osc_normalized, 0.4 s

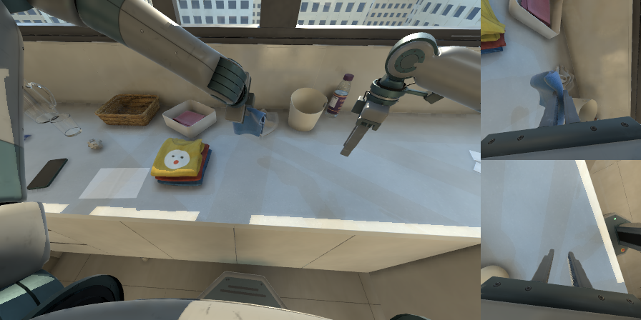R 546 -301 163, 0 0 -100, -87 50 0, 36. L 663 37 212, 73 -13 -67, 66 -11 74, 13. Base. Head 6 48. Camera 134 7 522, 67 7 -74, 10 -99 0

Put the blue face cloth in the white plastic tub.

[0.000, 0.000, 0.000, 0.000, 0.000, 0.000, 0.45, 0.133, 0.076, 0.014, 0.003, -0.013, -0.036, 0.84, 0.000, 0.000, 0.000, 0.000, 0.000]
